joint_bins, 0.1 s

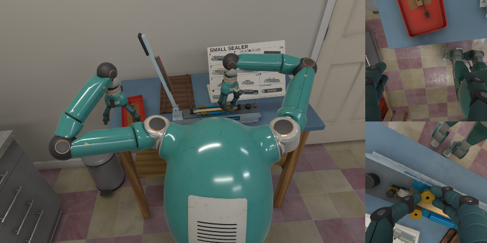R joints 131 56 -70 118 115 -94 -35, 378 -53 100, -5 0 -100, -61 79 3, 14, tips 0 -16 145, 12 15 147, -12 17 146. L joints 127 147 -54 137 -45 115 -60, 184 404 173, 0 0 -100, 0 -100 0, 126, tips 0 75 145, 12 -74 147, -12 -74 147. Torso joints 353. Base. Camera -548 11 826, 74 13 -66, 11 -99 -8

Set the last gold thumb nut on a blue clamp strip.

127 128 128 129 127 129 128 1 128 128 128 128 128 128 128 128 128 128 128 128 128 128 128 128 255 128 128 128 128 128 128 128 128 128 128 128 128 128
